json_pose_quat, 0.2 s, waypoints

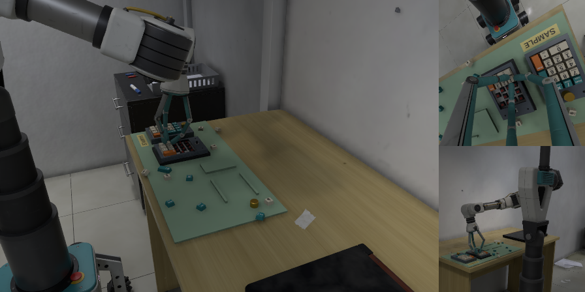R 430 -3 40, -24 -10 -97, 81 53 -25, 12, tips 0 -13 199, 10 5 198, -12 6 199. Base. Camera 222 -960 528, 32 82 -47, 93 -37 -2
{"arm": {"position": [0.430, -0.003, 0.040], "rotation": [0.079, -0.475, -0.871, 0.103], "gripper": 0.012, "thumb": [0.000, -0.013, 0.199], "index": [0.010, 0.005, 0.198], "middle": [-0.012, 0.006, 0.199]}, "base": [0.000, 0.000, 0.000]}

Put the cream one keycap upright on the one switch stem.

{"arm": {"position": [0.430, -0.003, 0.039], "gripper": 0.020, "thumb": [0.000, -0.018, 0.199], "index": [0.014, 0.007, 0.198], "middle": [-0.016, 0.008, 0.199]}}
